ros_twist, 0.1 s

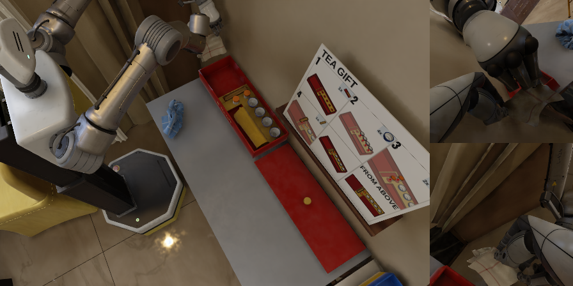R 668 210 209, 26 3 -97, -2 100 3, 0, tips 17 41 134, 18 57 135, 7 48 68, -11 46 60. L 757 210 209, 26 -3 -96, 0 100 -3, 0, tips 17 -43 133, 18 -59 135, 7 -49 68, -11 -46 60. Base. Camera 333 -672 1169, 14 37 -92, 88 -48 -6

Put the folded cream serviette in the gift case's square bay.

right_twist: {linear: {x: 0.000, y: 0.011, z: -0.116}, angular: {x: 0.00, y: 0.00, z: 0.00}}
right_gripper: {position: 0.000}
right_thumb: {thumb_x: 0.000, thumb_y: -0.012, thumb_z: 0.001}
right_index: {index_x: 0.005, index_y: 0.009, index_z: 0.000}
right_middle: {middle_x: 0.000, middle_y: 0.000, middle_z: 0.000}
right_ring: {ring_x: 0.000, ring_y: 0.000, ring_z: 0.000}
left_twist: {linear: {x: 0.000, y: 0.007, z: -0.113}, angular: {x: 0.00, y: 0.00, z: 0.00}}
left_gripper: {position: 0.000}
left_thumb: {thumb_x: 0.000, thumb_y: 0.000, thumb_z: 0.000}
left_index: {index_x: 0.000, index_y: 0.000, index_z: 0.000}
left_middle: {middle_x: 0.000, middle_y: 0.000, middle_z: 0.000}
left_ring: {ring_x: 0.000, ring_y: 0.000, ring_z: 0.000}
cmd_vel: {linear: {x: 0.000, y: 0.000}, angular: {z: 0.00}}
